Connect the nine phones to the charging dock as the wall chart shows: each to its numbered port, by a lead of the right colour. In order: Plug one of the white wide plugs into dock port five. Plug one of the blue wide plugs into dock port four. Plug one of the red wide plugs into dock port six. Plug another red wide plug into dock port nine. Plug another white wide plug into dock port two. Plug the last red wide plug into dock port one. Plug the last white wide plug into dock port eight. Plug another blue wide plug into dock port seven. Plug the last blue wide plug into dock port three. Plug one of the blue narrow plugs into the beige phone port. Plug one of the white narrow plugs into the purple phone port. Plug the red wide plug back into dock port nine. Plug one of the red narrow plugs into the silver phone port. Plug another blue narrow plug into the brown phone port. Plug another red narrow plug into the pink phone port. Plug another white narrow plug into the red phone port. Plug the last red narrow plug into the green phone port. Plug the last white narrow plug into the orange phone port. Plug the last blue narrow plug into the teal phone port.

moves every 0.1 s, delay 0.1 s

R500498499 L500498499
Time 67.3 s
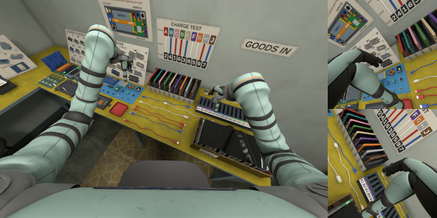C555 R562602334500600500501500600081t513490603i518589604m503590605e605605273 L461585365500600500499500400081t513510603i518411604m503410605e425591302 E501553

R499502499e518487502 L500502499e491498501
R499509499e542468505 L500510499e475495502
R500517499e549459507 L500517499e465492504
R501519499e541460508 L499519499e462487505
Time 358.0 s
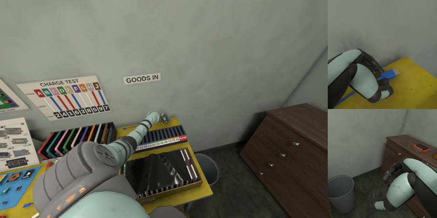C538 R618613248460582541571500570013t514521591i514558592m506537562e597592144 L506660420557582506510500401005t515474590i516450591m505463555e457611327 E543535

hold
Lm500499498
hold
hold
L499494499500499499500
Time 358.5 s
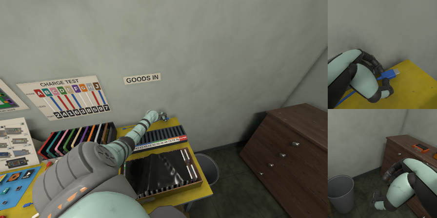C538 R618613248460582541571500570013t514521591i514558592m506537562e597592144 L505657420558582505510500400005t515474590i516450591m505462553e455611327 E543535

L497486497501497498500
L496479495501496497500
L495476494501495497500
L495474494501494497500
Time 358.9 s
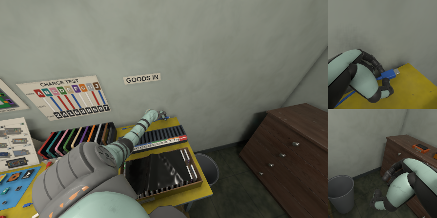C538 R618613248460582541571500570013t514521591i514558592m506537562e597592144 L503651419560580509515500401006t515474590i516450591m505462552e451613324 E543535

L495473494501494496500t501491497i501509496
L494469493501492496500t501489495i501511494
L493463492501489496500t501487494i501512493
L491457491502487495500t502486493i502514491
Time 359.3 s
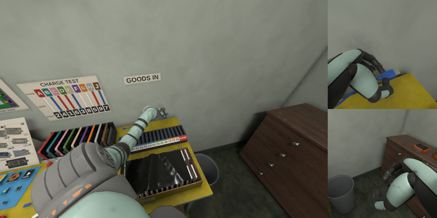C538 R618613248460582541571500570013t514521591i514558592m506537562e597592144 L501641417562577516524501403005t515474590i516450592m505462552e449616320 E543535

L491453490502486495500t502484492i503515491
L490451489502485495500t502482490i504517489
L490450490503484495500
L490450491502484496500
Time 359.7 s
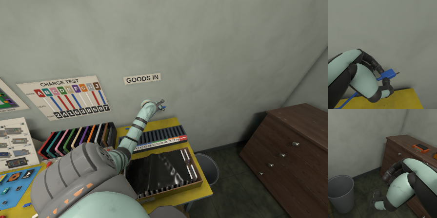C538 R618613248460582541571500570013t514521591i514558592m506537562e597592144 L497618413562571534547501412005t516474590i515450592m505462552e453619316 E543535

L489450491501483497500
L488450492501482498500
L487450492501482499500
L488450491501482499500
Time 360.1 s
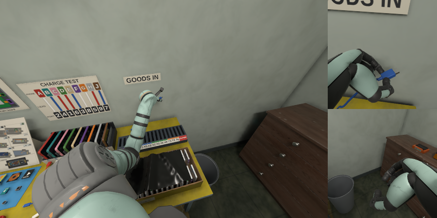C538 R618613248460582541571500570013t514521591i514558592m506537562e597592144 L492599411556567549566500425005t516474590i515450592m505462552e462619319 E543535

L489450489502481499500
L490451486501481499500e536480516
L492453483500482500500
L494456481500482501500
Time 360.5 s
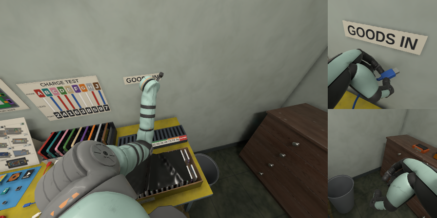C538 R618613248460582541571500570013t514521591i514558592m506537562e597592144 L486578406541565564584500446005t516474590i515450592m505462552e477612325 E543535

L495459480500482501500
L495461480500484500500
L496464481500485500500e524473510
L498469483499487501500e519476508
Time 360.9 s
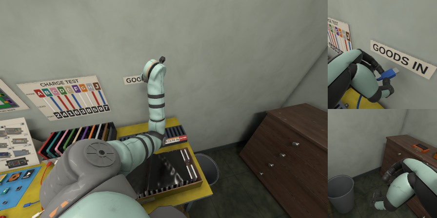C538 R618613248460582541571500570013t514521591i514558592m506537562e597592144 L483561398523565572595500470005t516474591i515450592m505462552e492601330 E543535

L499475484499489501500e517481505
L501481484500491500500e517485500
L502484484500492500500t501483491i504516490e519488496
L503487485500492500500t500484492i503515491e517490495
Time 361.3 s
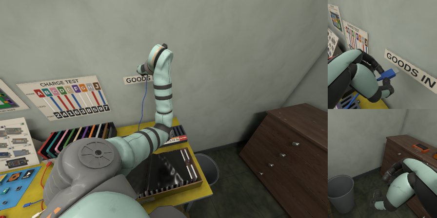C538 R618613248460582541571500570013t514521591i514558592m506537562e597592144 L482550390510565575599500487005t516474591i515450592m505462552e500592332 E543535

L502490487500494501500t500489495i502511494e513492496
L500493492500496501500t500491496i502509495
L499496497
hold
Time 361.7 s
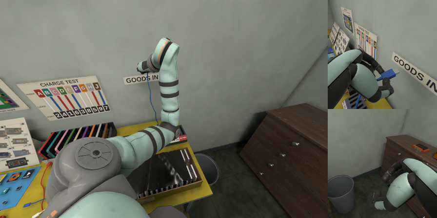C538 R618613248460582541571500570013t514521591i514558592m506537562e597592144 L483546385502565576600500496005t516474591i515450592m505462552e506589330 E543535

hold
hold
hold
L498500500
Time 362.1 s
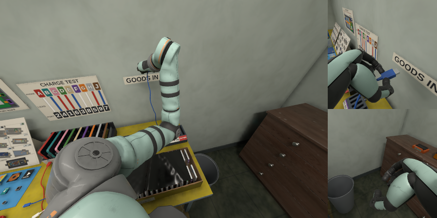C538 R618613248460582541571500570013t514521591i514558592m506537562e597592144 L483546385502565576600500496005t516474591i516450592m505462552e506589330 E543535

hold
hold
L498499500
hold
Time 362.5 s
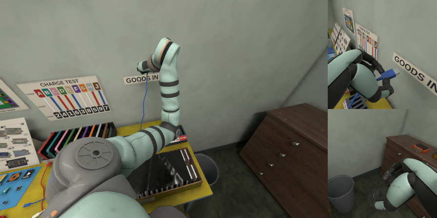C538 R618613248460582541571500570013t514521591i514558592m506537562e597592144 L483546385502565576600501496005t516474591i516450592m505462552e506589330 E543535

hold
B499500501
B491498511
R498498499 B479494528
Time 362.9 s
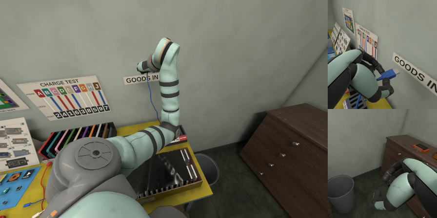C538 R618613248460582541571500570013t514521591i514558592m506537562e597592144 L483546385502565576600501496005t516474591i516450592m505462552e505589330 E543535

L495497496500500499500 B467490545
B458487556
B454486561
B456487559
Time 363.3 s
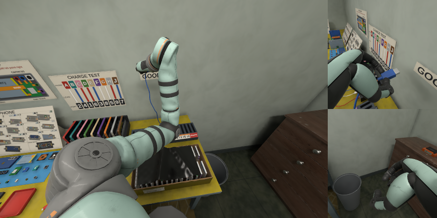C538 R617613247460582540571500570013t514521591i514558592m506537562e595591141 L482546384503566575600500497005t516474591i516450592m505462552e505588328 E543535

B463489550
B474492535
B488496517
hold
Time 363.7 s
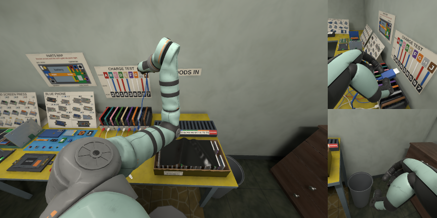C537 R618613249460582541571499570013t514521591i514558592m506537562e599592146 L483546386503565576600500496005t516474591i516450592m505462552e508589332 E543535

hold
hold
hold
hold
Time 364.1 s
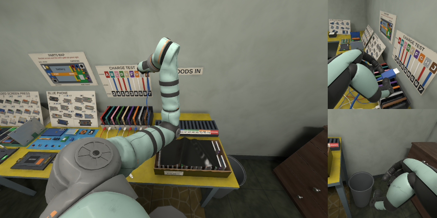C538 R617613248460582540571500570013t514521591i514558592m506537562e596592143 L483547386502566575600500496005t516474591i516450592m505462552e505589329 E543535

hold
hold
hold
hold
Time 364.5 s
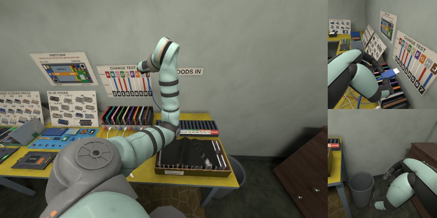C537 R618613248460582541571500570013t514521591i514558592m506537562e597592144 L483546386503565576600500496005t516474591i516450592m505462552e506589331 E543535

hold
hold
hold
hold
